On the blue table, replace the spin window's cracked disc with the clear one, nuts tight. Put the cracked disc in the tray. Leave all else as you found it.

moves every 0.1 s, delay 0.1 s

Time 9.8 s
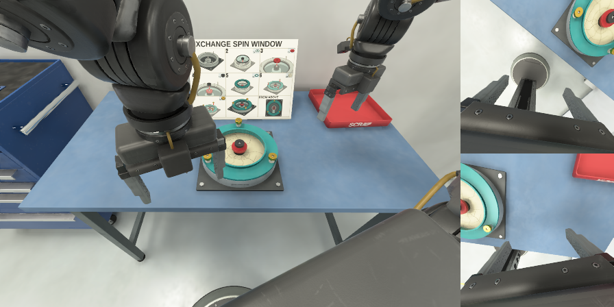C548 R575583360500600500593500538110e609492310 L481570293500600500592500538110e421488276

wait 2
R501499500
R503499499500502501500
R506498499501503502500
R508498498501504503500
R510497498501504503500
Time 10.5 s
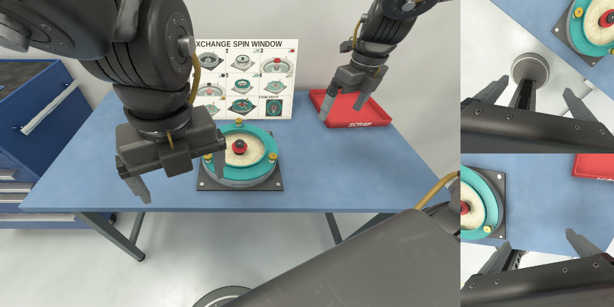C548 R576582359498600501594501535110e612493308 L481570293500600500592500538110e421488276

R511497497501506504500e514504489
R512498497501507505500e516505487
R513498496501507506500
R514499495500508507500
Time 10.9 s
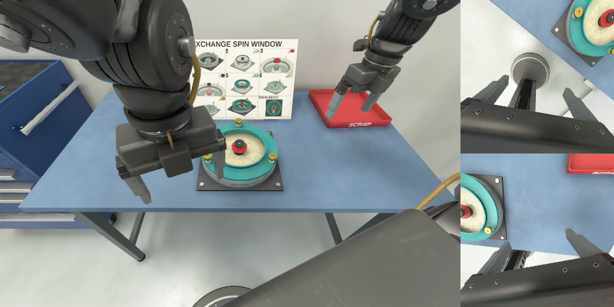C548 R581582358492600502596507528110e619496303 L481570293500600500592500538110e421488276

R514500495500508507500
R513503494500509508500e523517483
R510504494500508510500e524520483
R508506493499508511500e525524483
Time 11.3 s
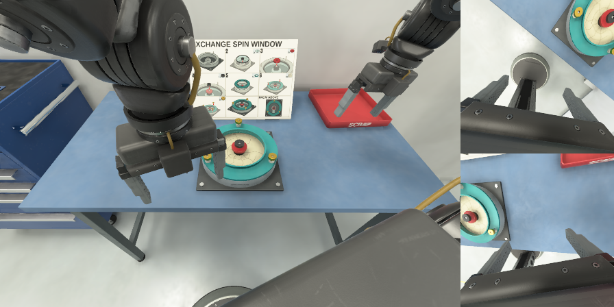C548 R586582356481598504597518516110e629503296 L481570293500600500592500538110e421488276

R506507493499508511500
R502510494498508512500
R497510495498507513500
R493512495498505514500
